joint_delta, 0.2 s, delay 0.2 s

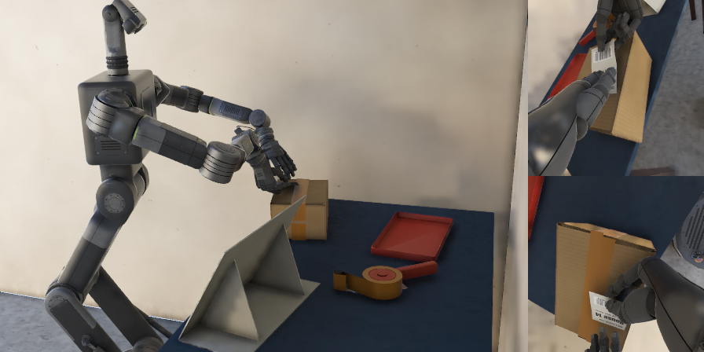R joints 65 5 -89 88 39 -69 -152, 487 145 932, 59 70 -41, -4 -48 -88, 0, tips 15 40 124, 24 50 126, 5 50 123, -10 43 56, -22 42 51. L joints 47 67 -63 94 103 -48 -50, 440 312 904, 2 -4 -100, -50 87 -4, 29, tips 55 -104 74, 26 -143 97, 4 -153 103, -18 -145 97, -40 -123 85. Torso joints 377. Base. Camera 494 -1868 1592, -4 95 -30, 100 3 -4

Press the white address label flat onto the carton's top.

R508483491482510475491500t503516494i497491496m500492495r500499500l500500500 L471473492480484534487500t500500500i500500500m500500500r500501501l500500500 B500500500
